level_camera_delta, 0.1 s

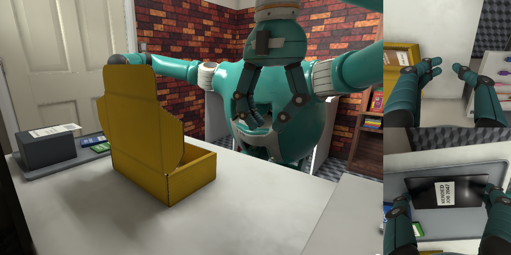R -256 237 768, 0 100 1, 72 0 69, 126, tips 0 -79 143, 12 77 144, -12 77 144. L 121 93 331, 0 100 -1, 72 -1 -70, 19, tips 0 19 145, 12 -18 146, -12 -18 147. Base. Camera 252, 0 30 96, 100 2 0

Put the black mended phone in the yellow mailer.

R500501501501500499498t500525507i500480506m500480506 L499500500500500500499t500500500i500500500m500500500 B500500500
